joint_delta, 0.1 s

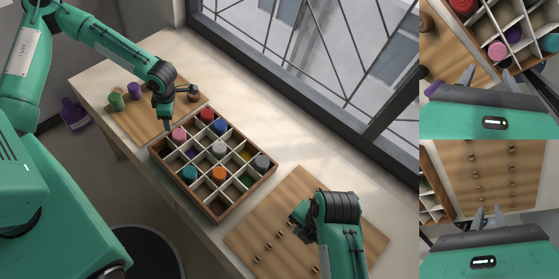R joints 103 71 -95 114 97 -94 43, 502 -383 188, 0 0 -100, 1 -100 0, 25. L joints 113 42 -116 118 100 -73 25, 499 173 138, 1 0 -100, -71 -70 0, 64. Torso joints 565. Base. Camera 191 -337 935, 38 38 -85, 73 -68 2

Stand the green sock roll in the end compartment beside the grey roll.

R499500500500499501500500 L518578483533490482457501 B500500500
